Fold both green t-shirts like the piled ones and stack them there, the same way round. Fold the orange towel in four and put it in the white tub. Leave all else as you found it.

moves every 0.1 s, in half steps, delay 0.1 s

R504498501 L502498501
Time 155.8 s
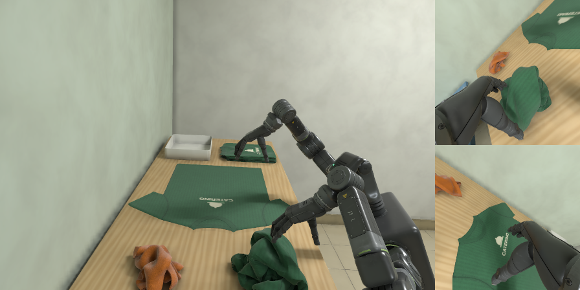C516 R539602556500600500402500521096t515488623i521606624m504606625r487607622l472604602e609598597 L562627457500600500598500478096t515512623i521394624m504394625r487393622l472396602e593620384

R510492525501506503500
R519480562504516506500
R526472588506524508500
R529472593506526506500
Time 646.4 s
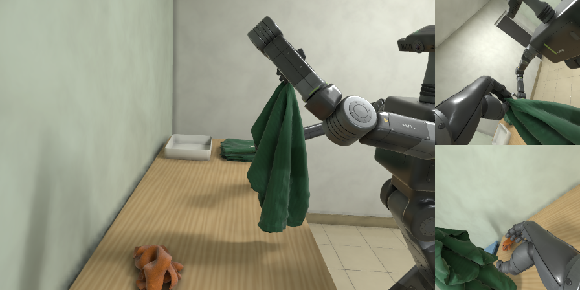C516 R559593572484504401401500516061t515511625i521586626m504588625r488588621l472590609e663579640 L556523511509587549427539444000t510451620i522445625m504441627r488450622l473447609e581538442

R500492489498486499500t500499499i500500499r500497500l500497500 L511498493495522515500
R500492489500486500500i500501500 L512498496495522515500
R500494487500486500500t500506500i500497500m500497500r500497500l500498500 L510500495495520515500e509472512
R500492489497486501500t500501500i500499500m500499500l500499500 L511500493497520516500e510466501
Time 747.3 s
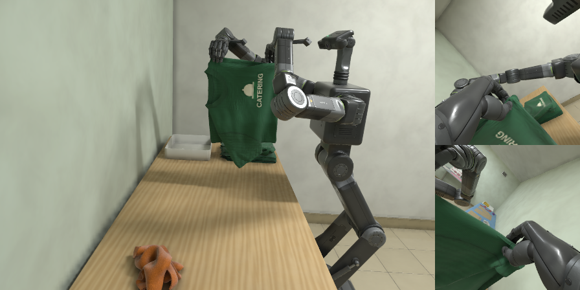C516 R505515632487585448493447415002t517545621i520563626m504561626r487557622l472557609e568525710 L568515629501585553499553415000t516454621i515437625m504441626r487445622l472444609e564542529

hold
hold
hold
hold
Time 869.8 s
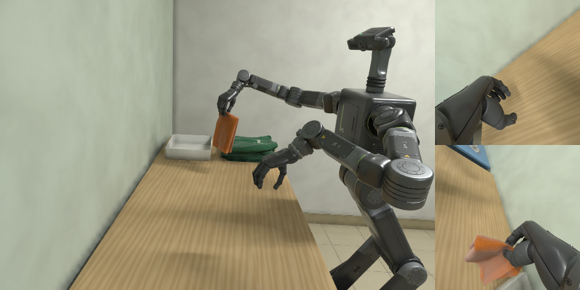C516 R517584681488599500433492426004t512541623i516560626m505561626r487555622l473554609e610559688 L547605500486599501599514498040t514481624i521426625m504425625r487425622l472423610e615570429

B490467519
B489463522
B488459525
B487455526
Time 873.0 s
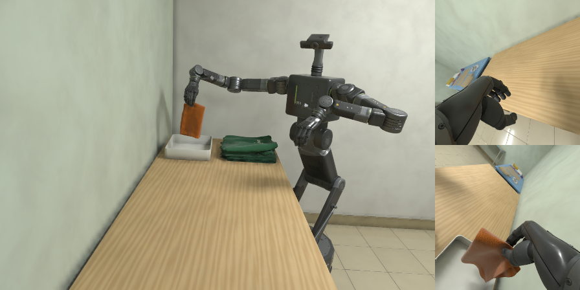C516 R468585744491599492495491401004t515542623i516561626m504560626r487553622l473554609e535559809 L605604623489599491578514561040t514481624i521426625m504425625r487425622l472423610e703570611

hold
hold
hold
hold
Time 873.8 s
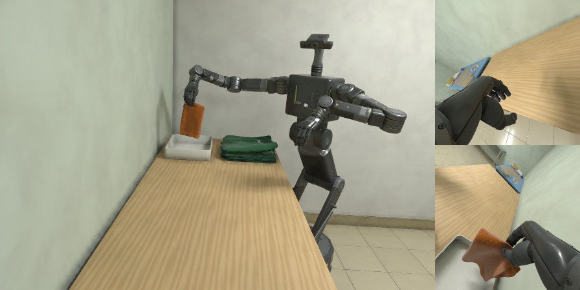C516 R468585744491599492495491400004t515542623i516561626m504560626r487553622l473554609e534559809 L605604624489599491578514561040t514481624i521426625m504425625r487425622l472423610e703570612

hold
hold
hold
hold
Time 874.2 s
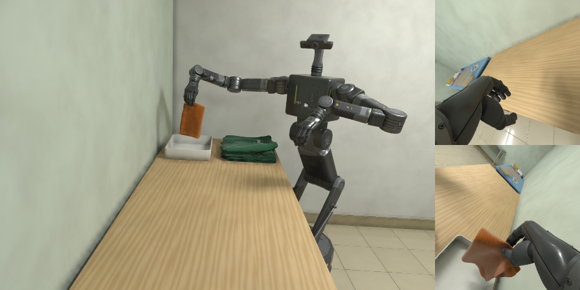C516 R468584744490599492495491400004t515542623i516561626m504560626r487553622l473554609e534559809 L605604624489599491578514561040t514481624i521426625m504425625r487425622l472423610e703570612

hold
hold
hold
hold
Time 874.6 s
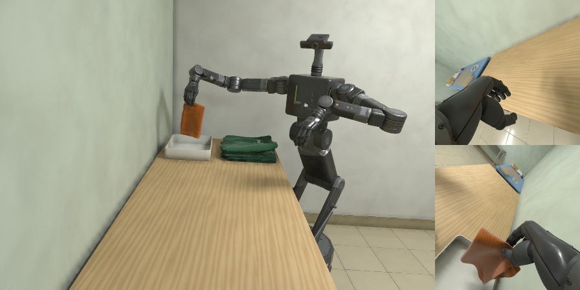C516 R468584744490599492495491400004t515542623i516561626m504560626r487553622l473554609e534559809 L605604624489599491578514561040t514481624i521426625m504425625r487425622l472423610e703570613

hold
hold
hold
R501522496
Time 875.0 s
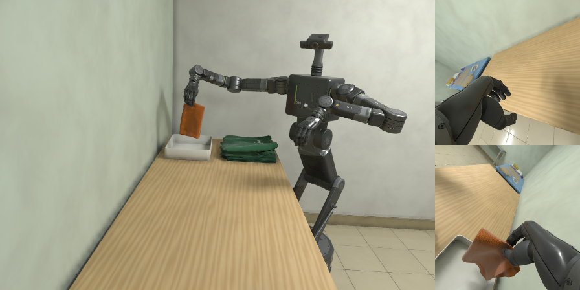C516 R468584744490599492495491400004t515542623i516561626m504560626r487553622l473554609e534559809 L605604624489599491578514561040t514481624i521426625m504425625r487425622l472423610e703570613

R502548494501500498500
R503562492
R501562492501500498500
R501560492
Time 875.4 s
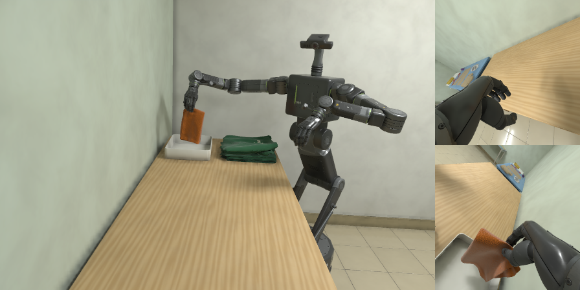C516 R468595743492599492495492400004t515542623i516561626m504560626r487553622l473554609e534562809 L605604624489599491578514561040t514481624i521426625m504425625r487425622l472423610e703570613

R501558492501500498500
R502550488503500499500
R502540482
R501536479502500501500
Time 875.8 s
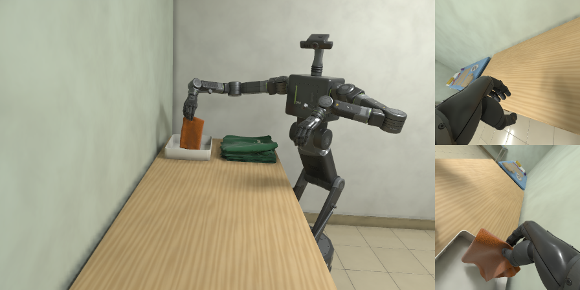C516 R467607741493600494495493400004t515542623i516561626m504560626r487553622l473554609e534567808 L605604624489599491578514561040t514481624i521426625m504425625r487425622l472423610e703570613

R502534482504500501500
R503532499
R502530518504500501500
R501530532504500499500
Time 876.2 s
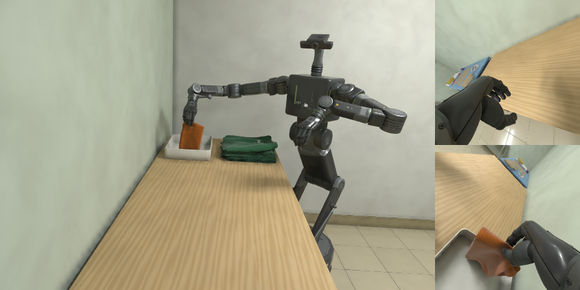C516 R467615739493600496495496400004t515542623i516561626m504560626r487553622l473554609e534570806 L605605624489599491578514561040t514481624i521426625m504425625r487425622l472423610e703570613

R503530533504500499500
R505530534504500499500t505533481e507498517
R505528535
R503530539504500501500
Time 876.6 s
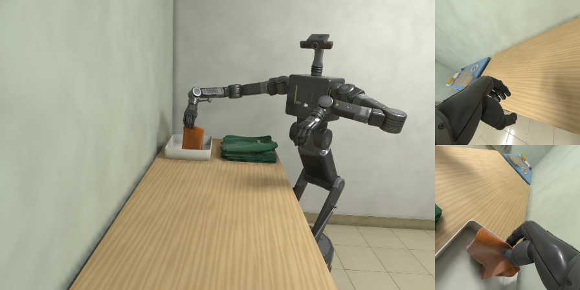C516 R468621746493600499495499400004t515542623i516561626m504560626r487553622l473554609e535571808 L605604624489599491578514561040t514481624i521426625m504425625r487425622l472423610e703570613

R504532537
R504530537504500499500
R504530537
R505534540504500499500
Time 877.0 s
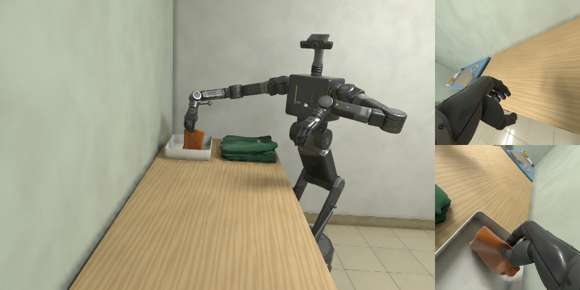C516 R468628754493600502495501400004t515542623i516561626m504560626r487553622l473554609e537571812 L605604624489599491578514561040t514481624i521426625m504425625r487425622l472423610e703570613

R504538544504500499500
R502542547505500498500
R502542547505500498500
R503540546505500498500
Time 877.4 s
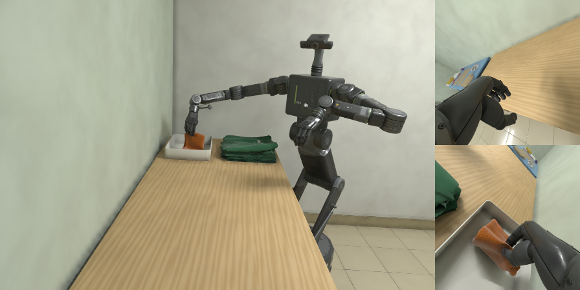C516 R469637764494600504495504400004t515541623i516561626m504560626r487553622l473554609e539573814 L605604624489599491578514561040t514481624i521426625m504425625r487425622l472423610e703570613

R504540544505500498500
R503538539504500499500
R505534535506500500500
R504532531507500498500
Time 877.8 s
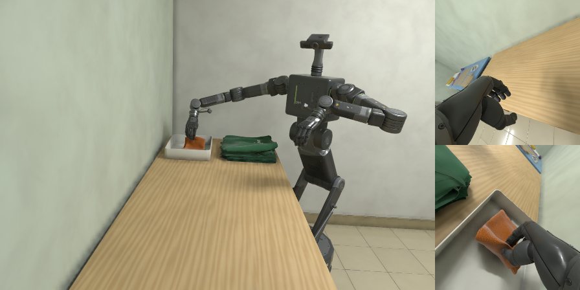C516 R469646773495600508495507400004t515541623i516561626m504560626r487553622l473554609e540576814 L605604624489599491578514561040t514481624i521426625m504425625r487425622l472423610e703570613

R504532531
R502532530505500498500
R502530530
R502518518504500499500l500499500
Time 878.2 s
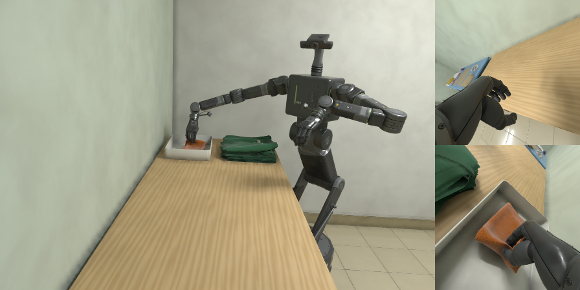C516 R469653780497599511495511401004t516541623i516561626m504559625r487553622l473554609e540579813 L605604624489599491578514561040t514481624i521426625m504425625r487425622l472423610e703570613

hold
hold
hold
hold
R501504504
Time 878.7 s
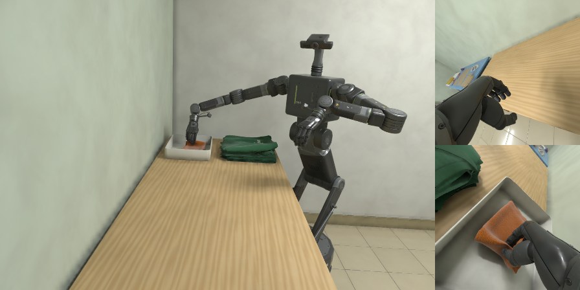C516 R470655781497599513495512401004t516541623i516561626m504559625r487553622l473554609e540580812 L605604624489599491578514561040t514481624i521426625m504425625r487425622l472423610e703570613

R499510510501500498500
R498512512503500497500
R496510511
hold
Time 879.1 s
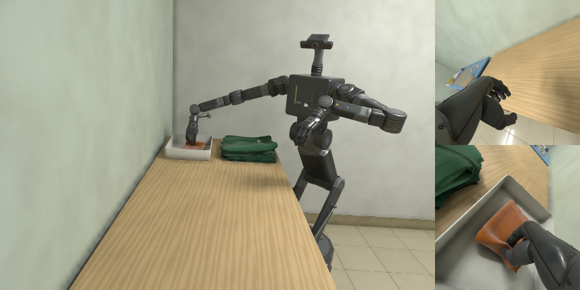C516 R469657783498599513495513401004t516541623i516561626m504559625r487553622l473554609e539581810 L605604624489599491578514561040t514481624i521426625m504425625r487425622l472423610e703570613

R501500503
hold
hold
R501498503
Rt503527487i504479492m501490496r500501500l500502500
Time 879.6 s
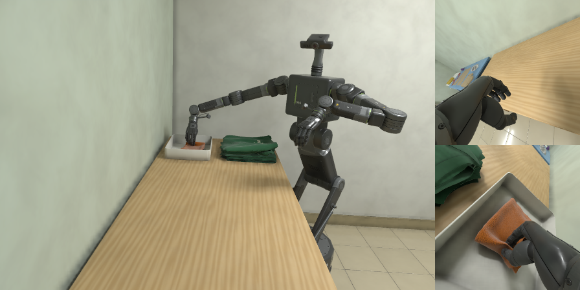C516 R469658784498599514496514401004t516541623i516561626m504559625r487553622l473554609e539581808 L605604624489599491578514561040t514481624i521426625m504425625r487425622l472423610e703570613

R502498505t501509496i504488496m500496498r500504500l500505500
R502500505t499496501i503496499m500499500r500507500l500506500
Rt498491501i502501500m500503500r500509500l500507500
R501498503t497494501i502499500m500501500r500504500
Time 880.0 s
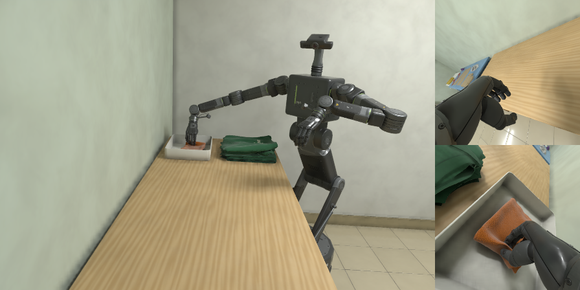C516 R469658785498599514495514401007t518538624i519560626m504559626r487556622l473558609e539581809 L605604624489599491578514561040t514481624i521426625m504425625r487425622l472423610e703570613

R501498504t497491499i502505499m500506499r500506500l500508500
R501498504t498496499i502502499m500501500r500501500l500503500
R501498503t499492499i501508499m500506500r500507500l500507500
R503496503t500498500i501505499m500503500r500503500l500503500
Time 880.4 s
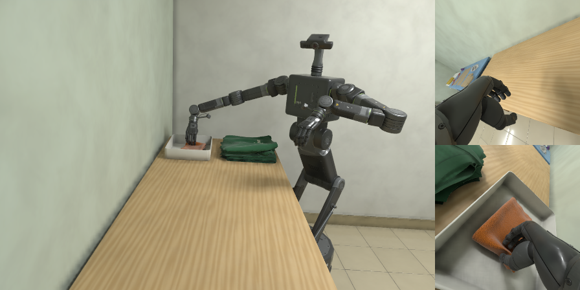C516 R469658786499599514495514401018t515529624i521562625m504562625r487562622l473564609e539581808 L605604624489599491578514561040t514481624i521426625m504425625r487425622l472423610e703570613

R503482503t501497500i499506500m500506500r500506500l500506500
R502466501498500499500r500504500l500504500
R501458503t501498500i499502501m500504500l500504500
R504458501t500497500i500502500m500503500r500503500l500503500
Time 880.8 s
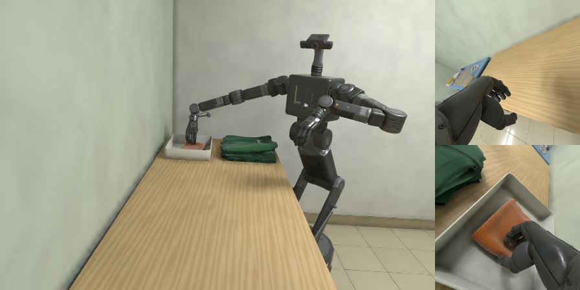C516 R469656787499599514496514401028t515525624i522569625m504567625r487568622l473570609e539580811 L605604624489599491578514561040t514481624i521426625m504425625r487425622l472423610e703570613

R504458501i500501500e504474525
R504456499497500501500t500497500i500503500m500503500r500503500l500503500e504474525
R505444498495502502500r500503500e508468532
R508430496493500502500t500497500i500503500m500503500r500503500l500503500e515466537
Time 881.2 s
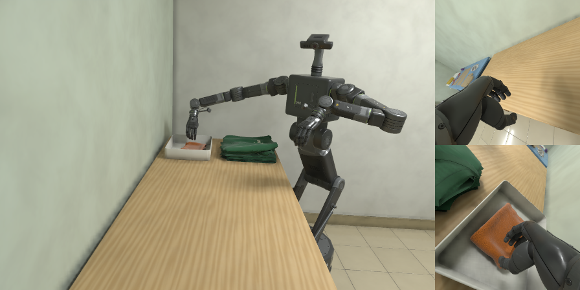C516 R469647787498599513496512401034t515522624i521571625m504571625r487572622l473574609e540575816 L605604624489599491578514561040t514481624i521426625m504425625r487425622l472423610e703570612

R510424495490500503500t500497500i500503500m500503500r500503500l500503500
R512422496490500503500t500497500m500503500r500503500l500503500
R512424496492500504500t500496500i500503500m500503500r501503500l500503500
R511422493492500504500i500503500m500503500l500503500
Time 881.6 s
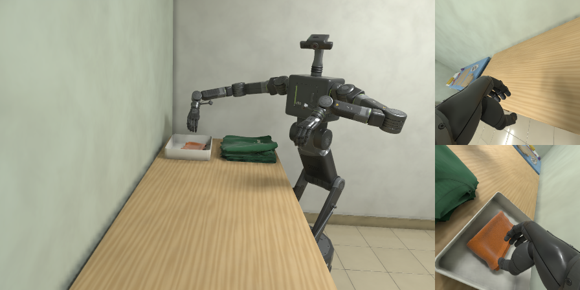C516 R471632786496600507495507400041t515519624i521575625m504575625r487575622l472577609e544568824 L605604624489599491578514561040t514481624i521426625m504425625r487425622l472423610e703570612

R511424493492500504500t500496500i500504500m500504500r500504500l500504500
R510430495492500504500r500503500
R506454496
R503480499497500501500
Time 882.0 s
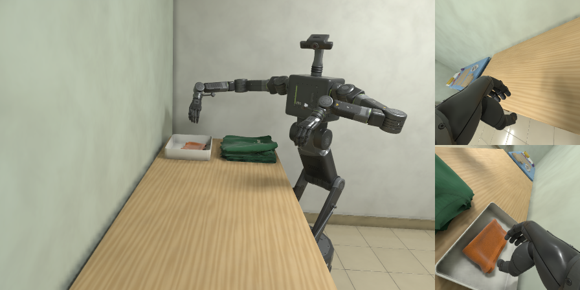C516 R473617785493600502495501400049t515515624i521579625m504579625r488579622l472582609e547562830 L605604624489599491578514561040t514481624i521426625m504425625r487425622l472423610e703570612

R501498498
hold
hold
hold
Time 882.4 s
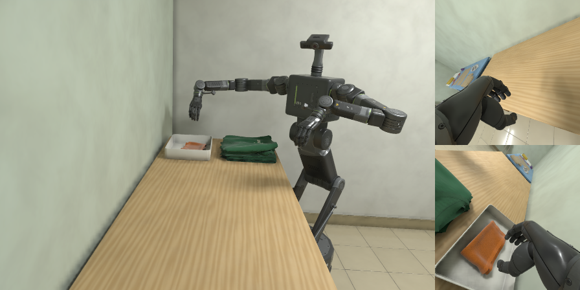C516 R473614785493600500495500400050t515515624i521579625m504580625r488580622l472582609e547561830 L605604624489599491578514561040t514481624i521426625m504425625r487425622l472423610e703570612

hold
R501498496
hold
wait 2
R512476483496506499500t500499500i500501500r500501500l500501500
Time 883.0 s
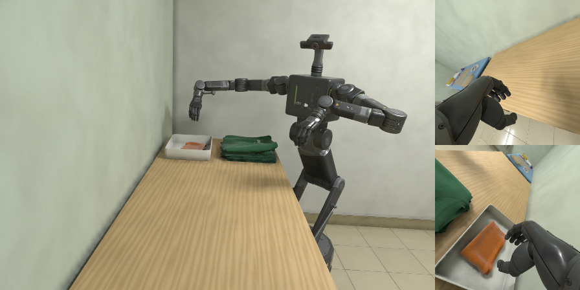C516 R473615784493600500495500400050t515515624i521579625m504580625r488580622l472582609e547561830 L605604624489599491578514561040t514481624i521426625m504425625r487425622l472423610e703570612

R523452470494512498500t500498500i500502500m500502500r500502500l500502500
R530440464494516500500
R528440461494516500500t500497500i500502500m500502500r500502500l500502500
R528442463494516500500
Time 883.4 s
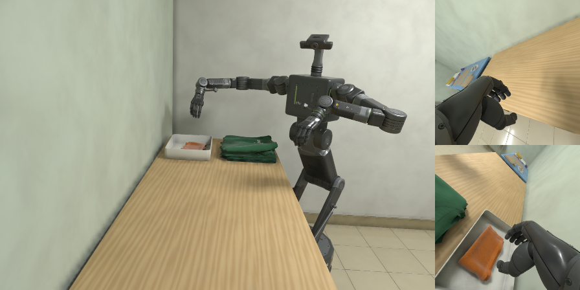C516 R476607780493600498488497401053t515513624i521581625m504581625r488581622l472584609e550558834 L605604624489599491578514561040t514481624i521426625m504425625r487425622l472423610e703570612

R528446461494516500500m500501500
R541464449494518500500i500501500r500501500
R555482434494518500500
R563492429496520501500
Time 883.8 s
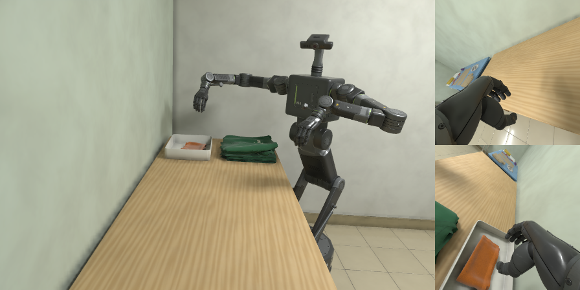C516 R483597771493600494476493403056t515511624i521582625m504582625r488582622l472585609e555553838 L605604624489599491578514561040t514481624i521426625m504425625r487425622l472423610e703570612

R564492427496520501500m500501500r500501500l500501500
R562492426496520499500
R562492426494520498500t500499500i500501500
R562492426494520500500
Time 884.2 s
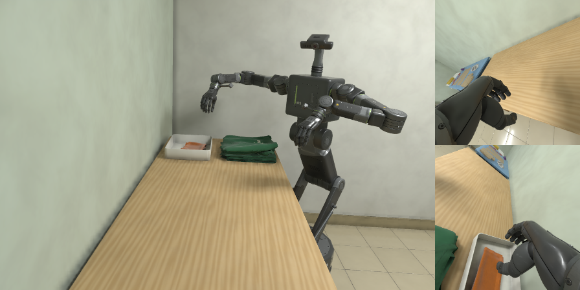C516 R496596756492599493462490408056t515511624i521582625m504583625r488583622l472586609e558549840 L606604624489599491578514561040t514481624i521426625m504425625r487425622l472423610e703570612

R561494428496520501500
R561492428496520501500
R561492428496520501500m500501500r500501500
R562492426494520498500
